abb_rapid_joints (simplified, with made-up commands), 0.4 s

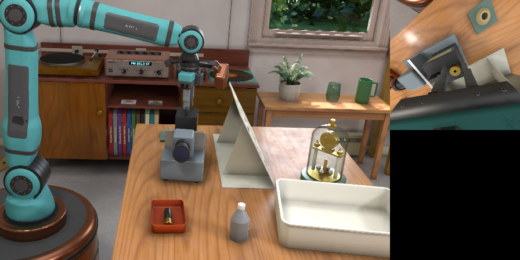R joints -19 -1 102 0 79 17, 609 191 199, 0 0 -100, -4 100 0, 33. Camera 1094 -1246 725, -28 88 -38, 95 32 5
MoveAbsJ [-19.3,-1.4,102.5,-0.2,78.7,17.0], v10, fine, tool0;
g_MoveTo 33.2;

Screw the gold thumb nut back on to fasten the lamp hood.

MoveAbsJ [-19.3,-1.4,102.4,-0.3,78.7,-47.0], v10, fine, tool0;
